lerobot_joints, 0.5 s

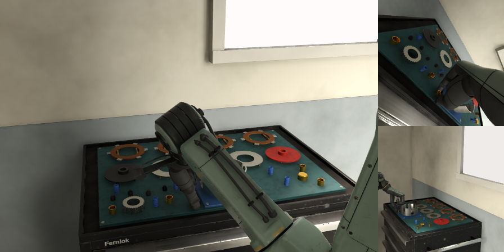R joints -28 2 122 -34 -98 17, 508 99 21, -5 -31 -95, 99 -14 0, 3, tips 20 40 149, 22 71 151, 8 53 82, -13 49 73. Torso joints 747. Base. Camera -142 362 476, 87 -34 -37, -37 -93 0
{"j1.pos": -28.1, "j2.pos": 1.9, "j3.pos": 121.9, "j4.pos": -33.9, "j5.pos": -98.1, "j6.pos": 17.0, "grip.pos": 3, "thumb_x.pos": 19.5, "thumb_y.pos": 39.6, "thumb_z.pos": 148.9, "index_x.pos": 21.7, "index_y.pos": 70.6, "index_z.pos": 150.7, "middle_x.pos": 8.1, "middle_y.pos": 52.9, "middle_z.pos": 82.2, "ring_x.pos": -13.4, "ring_y.pos": 49.5, "ring_z.pos": 73.1, "t1.pos": 747.2, "forward.pos": 0.0, "left.pos": 0.0, "turn_left.pos": 0.0}

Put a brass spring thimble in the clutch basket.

{"j1.pos": -23.1, "j2.pos": 7.5, "j3.pos": 128.1, "j4.pos": -32.0, "j5.pos": -106.4, "j6.pos": 13.0, "grip.pos": 0, "thumb_x.pos": 20.1, "thumb_y.pos": 43.7, "thumb_z.pos": 147.4, "index_x.pos": 21.6, "index_y.pos": 66.4, "index_z.pos": 149.6, "middle_x.pos": 8.0, "middle_y.pos": 52.9, "middle_z.pos": 82.5, "ring_x.pos": -13.4, "ring_y.pos": 49.0, "ring_z.pos": 73.5, "t1.pos": 747.2, "forward.pos": 0.0, "left.pos": 0.0, "turn_left.pos": 0.0}
